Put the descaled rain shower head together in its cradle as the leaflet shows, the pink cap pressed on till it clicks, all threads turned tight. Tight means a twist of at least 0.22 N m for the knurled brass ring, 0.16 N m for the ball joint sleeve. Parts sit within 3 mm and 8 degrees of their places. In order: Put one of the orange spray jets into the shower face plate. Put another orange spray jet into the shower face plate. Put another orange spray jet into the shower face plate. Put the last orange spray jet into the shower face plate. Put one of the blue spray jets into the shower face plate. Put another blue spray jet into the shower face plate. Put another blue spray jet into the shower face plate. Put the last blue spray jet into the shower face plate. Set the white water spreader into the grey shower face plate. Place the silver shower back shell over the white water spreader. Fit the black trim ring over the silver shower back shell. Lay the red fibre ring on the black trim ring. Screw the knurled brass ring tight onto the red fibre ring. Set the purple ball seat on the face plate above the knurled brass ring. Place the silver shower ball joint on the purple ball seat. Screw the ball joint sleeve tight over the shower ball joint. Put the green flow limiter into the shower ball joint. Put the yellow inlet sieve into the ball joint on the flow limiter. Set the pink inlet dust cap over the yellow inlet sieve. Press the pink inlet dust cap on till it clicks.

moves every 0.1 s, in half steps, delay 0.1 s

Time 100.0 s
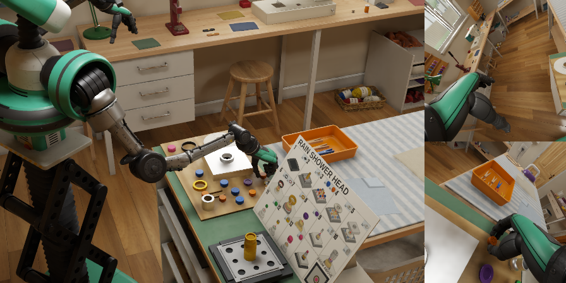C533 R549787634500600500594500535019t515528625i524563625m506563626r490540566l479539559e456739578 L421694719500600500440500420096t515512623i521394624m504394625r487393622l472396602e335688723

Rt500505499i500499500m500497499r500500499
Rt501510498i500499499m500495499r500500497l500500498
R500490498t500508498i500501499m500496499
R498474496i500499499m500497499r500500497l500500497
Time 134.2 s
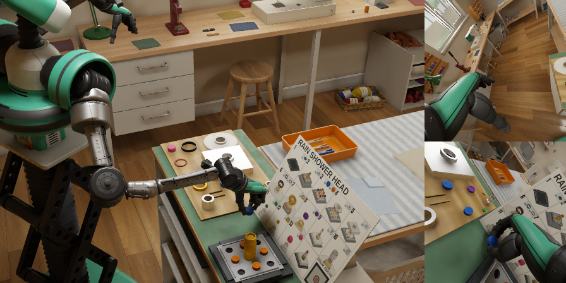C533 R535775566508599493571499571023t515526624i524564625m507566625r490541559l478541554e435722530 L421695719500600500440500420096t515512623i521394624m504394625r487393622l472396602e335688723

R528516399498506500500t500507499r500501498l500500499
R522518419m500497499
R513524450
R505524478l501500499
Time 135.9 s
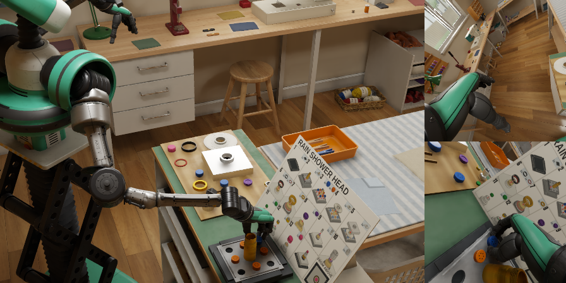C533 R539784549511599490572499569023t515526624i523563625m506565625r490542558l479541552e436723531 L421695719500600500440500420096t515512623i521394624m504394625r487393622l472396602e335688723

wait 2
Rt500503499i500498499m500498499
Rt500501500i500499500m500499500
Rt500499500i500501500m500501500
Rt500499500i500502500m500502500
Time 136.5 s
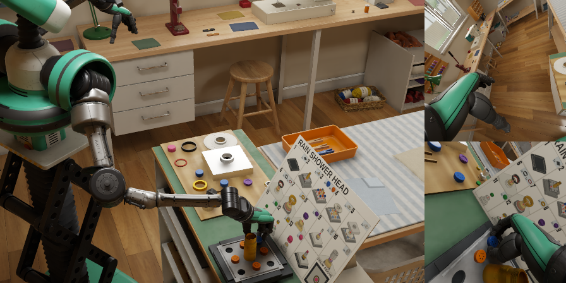C533 R539784549511599490572499569024t514525625i524564625m506566625r490542558l479541552e436723531 L421695719500600500440500420096t515512623i521394624m504394625r487393622l472396602e335688723

Rt500498500i500503500m500503500
Rt500497500i500503500m500503500
R500496500i500504500m500503500r500500502l500500502
R500490500t501499500i500504500r500500503l500499502
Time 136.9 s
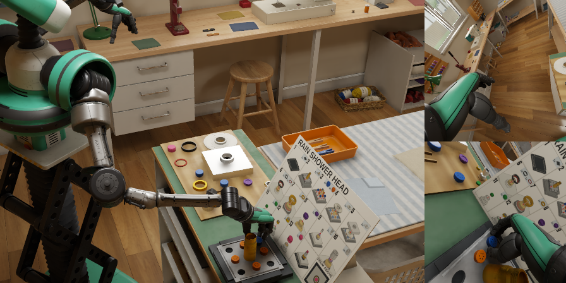C533 R539784549511599490572499569030t514523624i524567625m506569625r490542558l479541552e436723531 L421695719500600500440500420096t515512623i521394624m504394625r487393622l472396602e335688723

R500478502r500500504l500499505
R498466508500500502500t500499500i500503500m500503500r500498505
R491464534502502504500t500498500i500503500l501499504
R483470562504504504500r500499503
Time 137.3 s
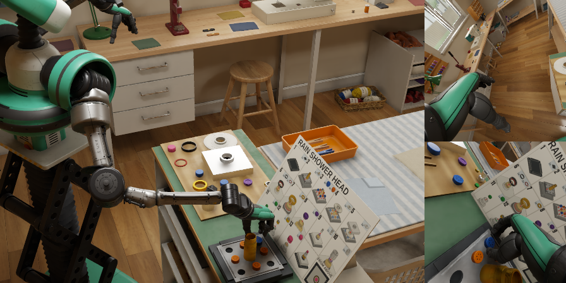C533 R539779550511599490573499569035t515522624i524571625m506572625r490541563l478540557e435721530 L421694719500600500440500420096t515512623i521394624m504394625r487393622l472396602e335688723

R478486587506506506500r500500502
R476496599506506506500l500500501
R476504603506506506500
R474506603506506506500
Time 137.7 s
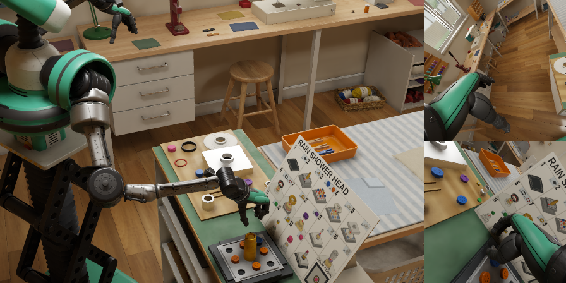C533 R534776568507600493575499566038t515521624i524573625m506573625r490540566l479539559e434724531 L421695719500600500440500420096t515512623i521394624m504394625r487393622l472396602e335688723

R474508603506506508500
R474506603506506508500
R476504597506506506500
R478506585506504504500
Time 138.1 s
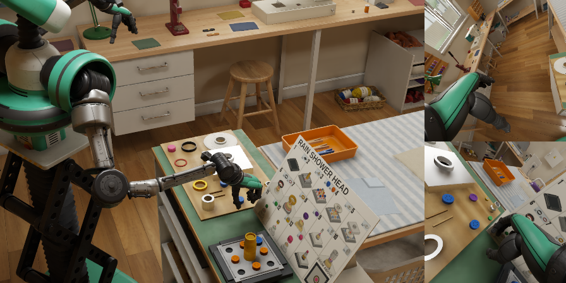C533 R530778589502600497578500563038t515521624i524573625m506573625r490540566l478539560e437728536 L421694719500600500440500420096t515512623i521394624m504394625r487393622l472396602e335688723

R485516558504502504500
R493522532
R498518512
hold
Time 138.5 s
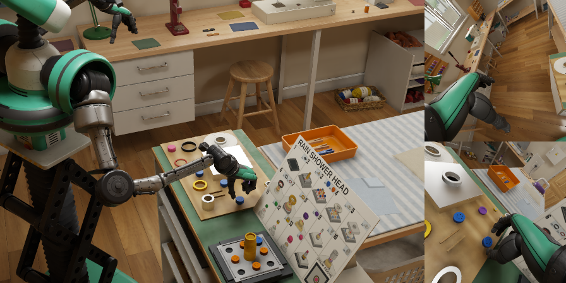C533 R527781600500600499579501561038t515521624i524573625m506573625r490540566l478539560e438730539 L421695719500600500440500420096t515512623i521394624m504394625r487393622l472396602e335688723

hold
hold
R500510498
R500522498t500503500i500498500m500497500
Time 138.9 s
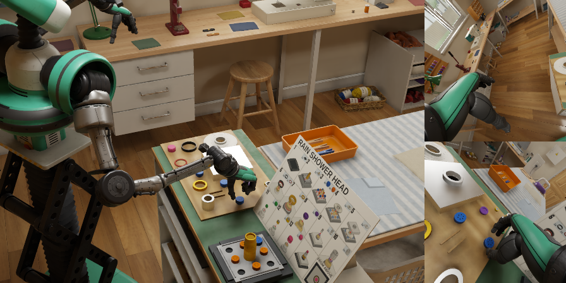C533 R527782600500600500579500561038t515521624i524573625m506573625r490540566l478539560e438731540 L421694719500600500440500420096t515512623i521394624m504394625r487393622l472396602e335688723

R500526498t500505500i500496500m500495500
R500522500t500505500m500495500
R498514500t500505500i500496500m500495500
Rt500504500i500496500m500495500
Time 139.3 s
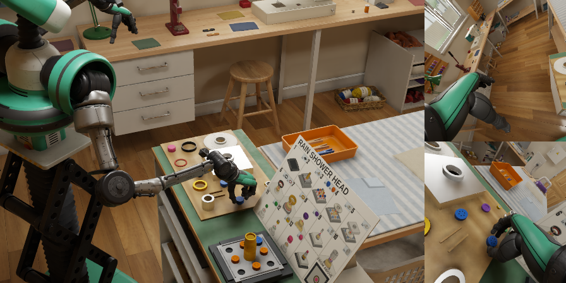C533 R527787599500600500579500561027t515526624i524569625m506567625r490540566l478539560e438732540 L421695719500600500440500420096t515512623i521394624m504394625r487393622l472396602e335688723

Rt500505500i500496500m500495500
Rt500499500i500496501m500500499
Ri500496500
Rt500504499i500500499m500497499
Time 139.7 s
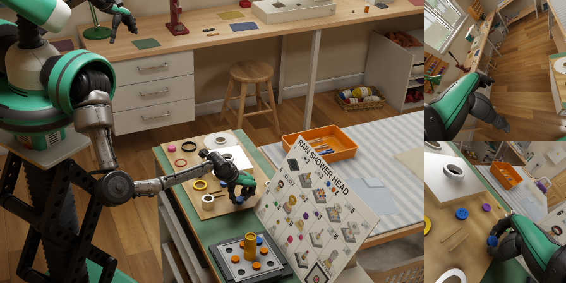C533 R527787599500600500579500561025t515525625i524565626m506566625r490540566l478539560e437732540 L421695719500600500440500420096t515512623i521394624m504394625r487393622l472396602e335688723

Rt501511498i500499499m500495499r500500498l500500498
R500492498t501508499i500501500m500496500r500500497l501500497
R502478496t500506499i499499500r500500497
R508466480i499498500m500495499r500500497l501501498
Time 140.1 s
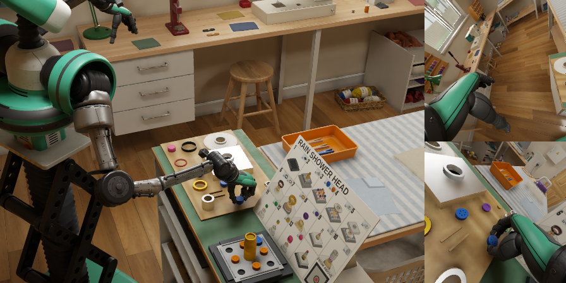C533 R527785599500600500579500561023t516528625i524566625m506566626r490540563l479539557e437731540 L421695719500600500440500420096t515512623i521394624m504394625r487393622l472396602e335688723

R515462452500496500500i499497499m500495498r500501498l500501498
R522462423502494500500i500497499r500501498
R528462407502492500500t500506498r500501498l500501498
R530462401500490500500t500507498
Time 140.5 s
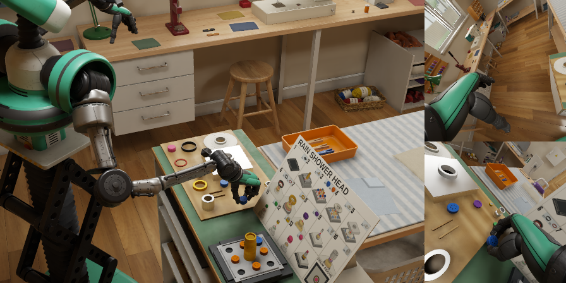C533 R531778586500600500577500564023t516527625i524565625m506565626r490541560l479540555e437726534 L421695719500600500440500420096t515512623i521394624m504394625r487393622l472396602e335688723

R530460403500490500500
R528460403500490500500
R528460403500492500500r500500499
R530462401498492500500
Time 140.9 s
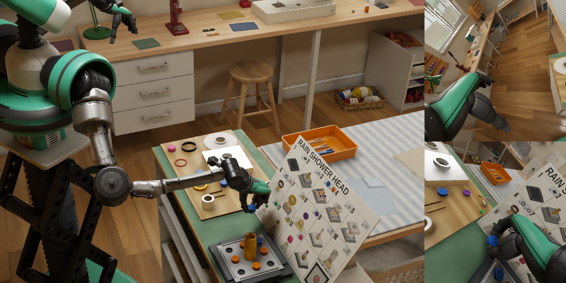C533 R536770566500600500572500569023t516527624i524565625m506565626r490542559l479541554e439721530 L421695719500600500440500420096t515512623i521394624m504394625r487393622l472396602e335688723

R530468401500490500500m500495498l500500499
R530478399500490500500
R530488397500490500500t499508498
R532502397498492500500r500501499
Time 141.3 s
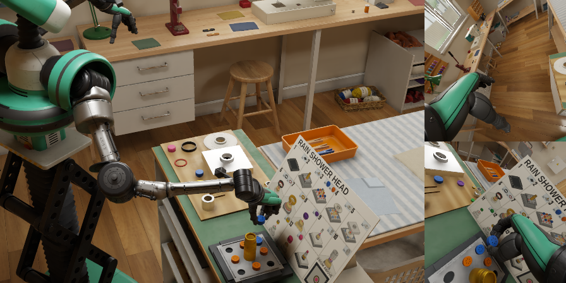C533 R542765546500600501567499574023t515527624i524565625m506565625r490541559l478541553e445716530 L421694719500600500440500420096t515512623i521394624m504394625r487393622l472396602e335688723

R530516401498492500500
R524540415498492500500m500494498
R519564440
R511570466
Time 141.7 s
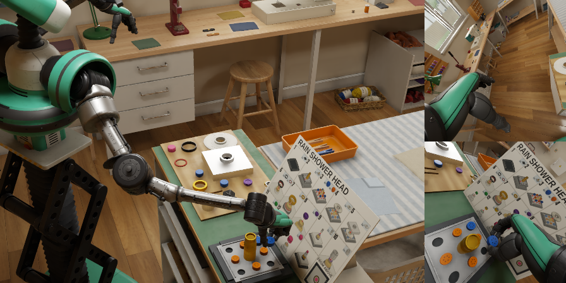C533 R547772529500600501563500577023t515527624i524565625m507565625r490542558l478541553e457712534 L421694719500600500440500420096t515512623i521394624m504394625r487393622l472396602e335688723

R504558486
R500536496
hold
hold
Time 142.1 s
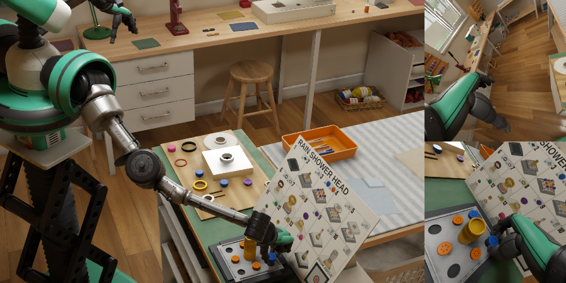C533 R547781527500600500563500577023t515527624i524565625m507565625r490542558l478541553e461712538 L421695719500600500440500420096t515512623i521394624m504394625r487393622l472396602e335688723

hold
R500500500500498500500
Rt501508499l500501499
hold
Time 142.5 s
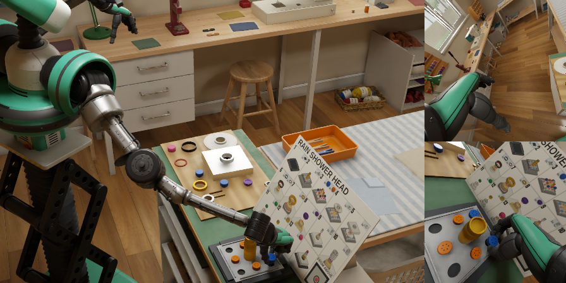C533 R547781527500600500563500578023t515527624i524565625m507565625r490542558l478541553e461712538 L421694719500600500440500420096t515512623i521394624m504394625r487393622l472396602e335688723

R500500500
R498504500498500496500
R498512502498500494500
R498516502
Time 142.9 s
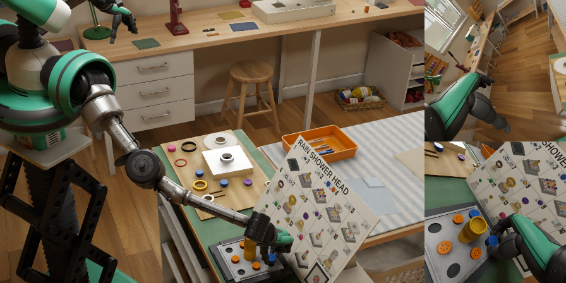C533 R547782527502600499563500578023t516527625i524565625m507565625r490542558l478542552e460713537 L421695719500600500440500420096t515512623i521394624m504394625r487393622l472396602e335688723

R500516502500500498500
R500510500
hold
hold
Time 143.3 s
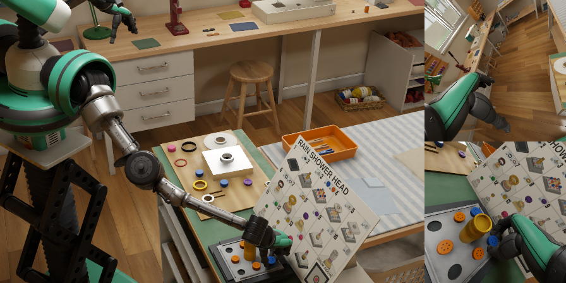C533 R547784527503600499563499578023t516527625i524565625m507565625r490542558l478542552e460714538 L421695719500600500440500420096t515512623i521394624m504394625r487393622l472396602e335688723

hold
Rt500504499i500499500m500497499
Rt499500500i500499500m500499500
Rt500499500i500501500m500501500
Rt500499500i500502500m500502500
